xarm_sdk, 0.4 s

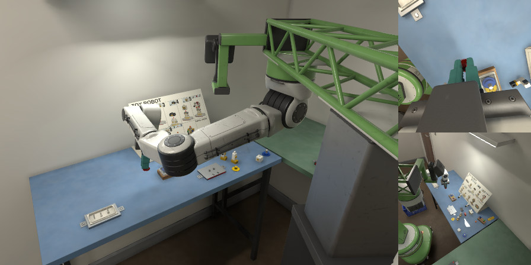R 470 485 113, -6 17 -98, 96 29 -1, 10. Base. Camera -423 299 733, 88 -4 -47, -4 -100 1
arm.set_servo_cartesian([469.9, 484.9, 112.8, -179.7, -10.1, 106.8])
arm.set_gripper_position(92)
base.move(0.0, 0.0, 0.0)

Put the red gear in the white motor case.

arm.set_servo_cartesian([379.4, 558.9, 92.4, -179.9, -10.3, 114.7])
arm.set_gripper_position(0)
